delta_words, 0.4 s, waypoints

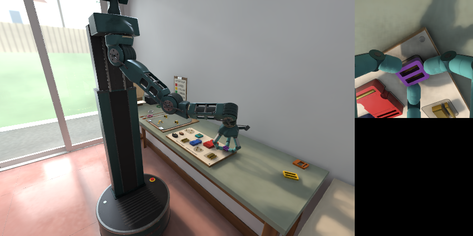R 252 447 707, 2 100 4, -42 4 -90, 32, tips 0 -25 137, 20 11 136, -22 13 136. Base. Camera 463, 0 36 93, 100 0 0

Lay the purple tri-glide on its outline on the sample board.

R down 6 close 15t500503499i500499500m503497499 B500500500
